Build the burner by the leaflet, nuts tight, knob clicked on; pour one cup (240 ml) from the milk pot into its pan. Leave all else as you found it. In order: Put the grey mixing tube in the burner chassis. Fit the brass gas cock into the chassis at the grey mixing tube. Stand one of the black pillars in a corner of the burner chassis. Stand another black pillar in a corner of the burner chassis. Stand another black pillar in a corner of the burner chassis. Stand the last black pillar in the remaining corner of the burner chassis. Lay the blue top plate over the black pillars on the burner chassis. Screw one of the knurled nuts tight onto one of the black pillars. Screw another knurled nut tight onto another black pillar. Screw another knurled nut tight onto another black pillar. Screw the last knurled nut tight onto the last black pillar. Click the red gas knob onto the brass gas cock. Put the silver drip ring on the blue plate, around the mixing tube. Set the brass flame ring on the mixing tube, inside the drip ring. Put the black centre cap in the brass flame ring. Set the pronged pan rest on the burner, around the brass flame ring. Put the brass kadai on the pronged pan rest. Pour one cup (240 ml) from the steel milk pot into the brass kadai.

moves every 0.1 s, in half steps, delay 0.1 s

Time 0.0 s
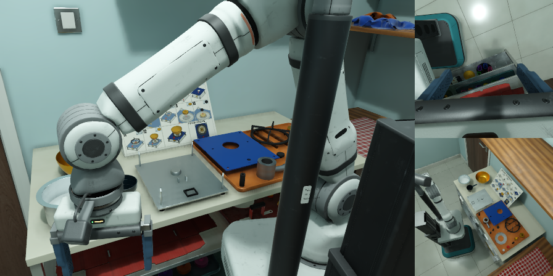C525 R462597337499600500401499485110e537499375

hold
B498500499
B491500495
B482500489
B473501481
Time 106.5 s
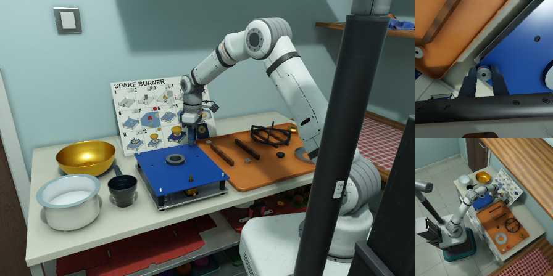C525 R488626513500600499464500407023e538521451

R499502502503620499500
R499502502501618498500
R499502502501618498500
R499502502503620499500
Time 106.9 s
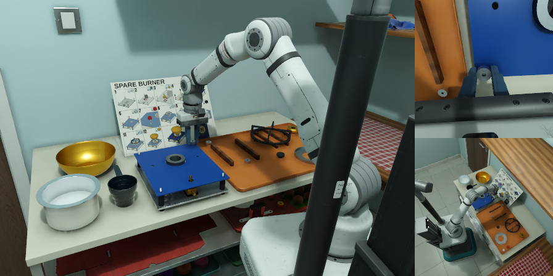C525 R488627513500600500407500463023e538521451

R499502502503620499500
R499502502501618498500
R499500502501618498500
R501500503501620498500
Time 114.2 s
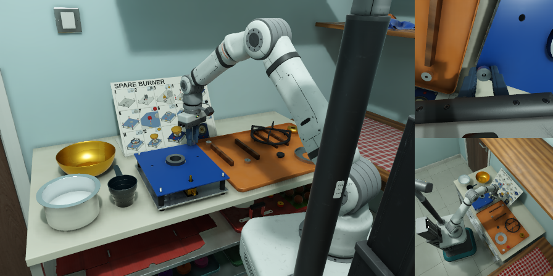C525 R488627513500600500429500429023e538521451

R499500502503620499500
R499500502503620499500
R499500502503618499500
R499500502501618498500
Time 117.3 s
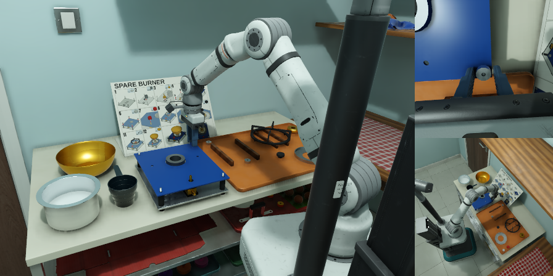C525 R488627513500600500446500584032e538521451

R500500500499380502500
R500500500499380502500
R501498498500382500500
R500498500500382500500
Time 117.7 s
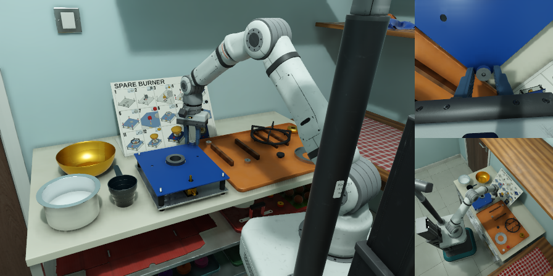C525 R488627513500600500401500517032e538521451

R500500500500382500500
R502500501498380499500
R500500500498380499500
R500500500499382502500
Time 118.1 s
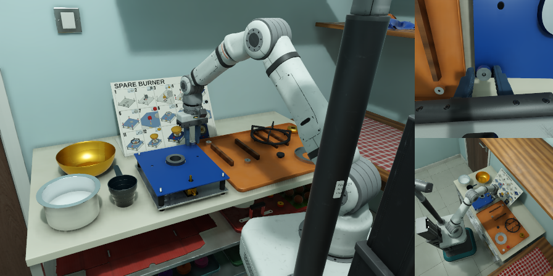C525 R488627513500600500421500439032e538521451

R500500500499382502500
R502498501499382502500
R500498500500382500500
R500500500500382500500
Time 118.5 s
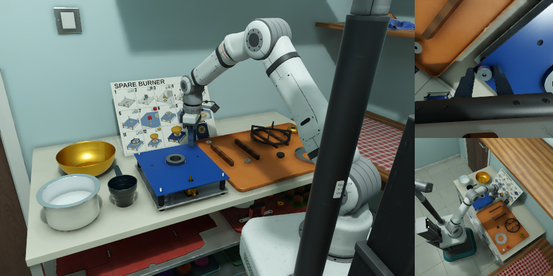C525 R488627514500600500491500400032e538521451

R498500499500380500500
R500500500499380502500
R500500500499382502500
R500500500500382500500
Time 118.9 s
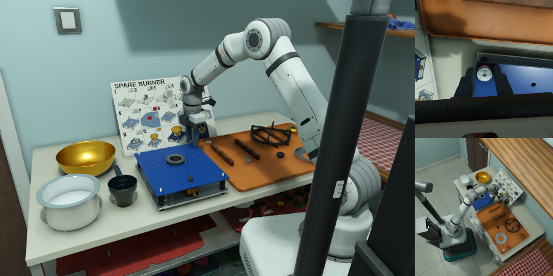C525 R488627514500600500568500426032e538521451

R500500500500382500500
R501498498500380500500
R501498498497380501500
R500500500497406501500
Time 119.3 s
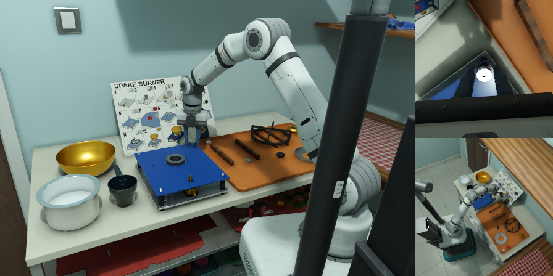C525 R488627514500600500600500500032e538521451

R500500500500450500500
hold
hold
R500500500500502500492
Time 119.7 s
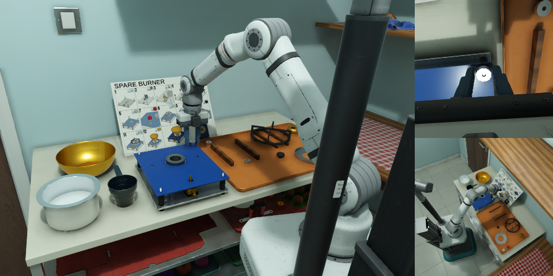C525 R488627513500600500591500542032e538521451

hold
R500500500
R500500500500500500492
hold
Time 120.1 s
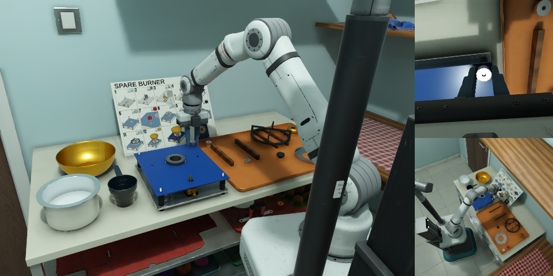C525 R488627513500600500591500541024e538521451

R500500500500500500492
R500500500500524500500
R500500500500568500500
R500500500500604500500
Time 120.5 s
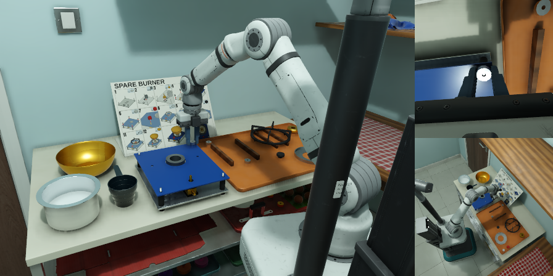C525 R488627513500600500593500537023e538521451

R500500500500618500500
R500500500501618498500
R500500500501618498500
R500500500501618498500
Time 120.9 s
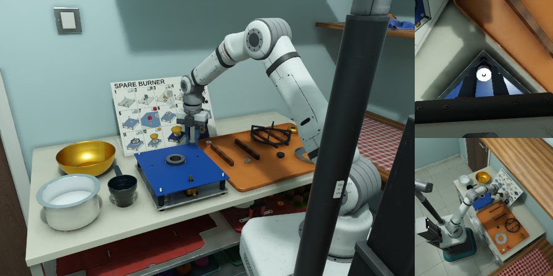C525 R488627513500600500593500462023e538521451

R500500500501620498500
R500500500501620498500
R500500500501618498500
R500500500501618498500
